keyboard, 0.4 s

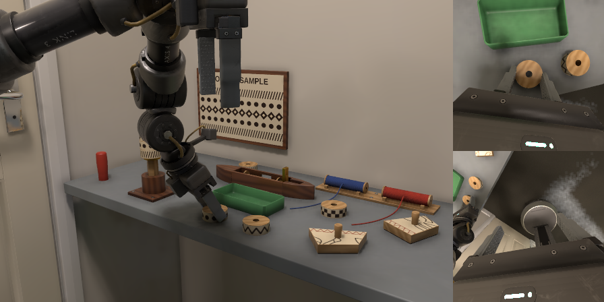R -12 66 548, 0 100 0, 24 0 -97, 110. L -34 348 858, 44 87 23, 47 0 -88, 47. Base. Camera 366, -1 25 97, 100 2 0

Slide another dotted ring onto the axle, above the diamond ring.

L> r5 x10
